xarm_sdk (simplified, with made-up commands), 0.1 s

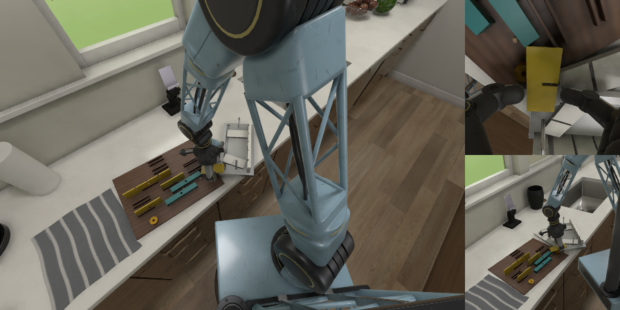R 431 229 955, -2 -14 -99, 99 -11 0, 47, tips 0 -36 158, 30 124 158, 0 34 160, -30 123 159. Camera 11 196 1677, 55 -6 -83, -11 -99 0
arm.set_servo_cartesian([431.4, 228.5, 955.1, -180.0, 8.2, 83.6])
arm.set_gripper_position(262)
arm.move_thumb(0.0, -36.2, 157.8)
arm.move_index(30.3, 123.7, 158.0)
arm.move_middle(0.0, 34.0, 160.0)
arm.move_ring(-30.3, 122.8, 158.7)

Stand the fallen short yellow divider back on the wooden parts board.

arm.set_servo_cartesian([430.4, 227.8, 949.0, -180.0, 8.1, 83.6])
arm.move_thumb(0.0, -36.5, 158.4)
arm.move_index(30.3, 125.3, 157.0)
arm.move_middle(0.0, 33.6, 160.7)
arm.move_ring(-30.3, 125.0, 156.6)
